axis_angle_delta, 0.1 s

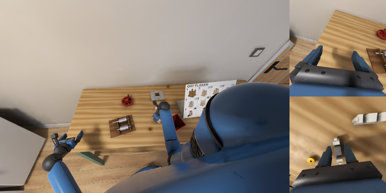R 435 -339 28, 19 4 -98, 20 -98 0, 40. L 563 252 125, 78 -25 -57, -30 -95 0, 94. Base. Camera 97 -37 864, 55 -30 -78, -48 -88 0

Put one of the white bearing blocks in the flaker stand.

right position: 0.0 0.0 0.0; gripper: 1.3
base: 0.0 0.0 0.0
